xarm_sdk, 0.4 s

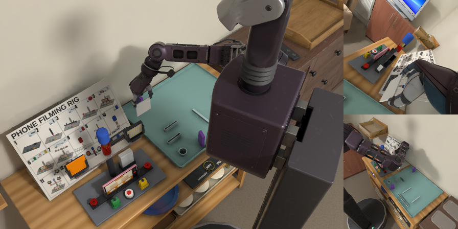R 477 -206 240, 0 0 -100, 37 93 0, 42, tips 12 1 105, 12 74 105, 6 38 52, -9 36 47, -18 35 43. Base. Camera -37 517 1184, 31 -57 -76, -89 -47 -1
arm.set_servo_cartesian([477.1, -205.8, 240.0, 179.9, 0.0, 158.5])
arm.set_gripper_position(446)
arm.move_thumb(12.3, 1.2, 104.5)
arm.move_index(12.3, 74.2, 105.4)
arm.move_middle(5.6, 37.9, 52.2)
arm.move_ring(-8.8, 35.8, 46.9)
arm.move_little(-18.3, 35.3, 42.6)
base.move(0.0, 0.0, 0.0)

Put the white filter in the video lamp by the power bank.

arm.set_servo_cartesian([461.4, -130.0, 298.6, 179.9, 0.1, 157.4])
arm.set_gripper_position(287)
arm.move_thumb(12.8, 20.1, 103.9)
arm.move_index(13.6, 56.4, 104.2)
arm.move_middle(5.6, 38.0, 52.1)
arm.move_ring(-9.0, 36.0, 46.6)
arm.move_little(-18.0, 35.3, 42.6)
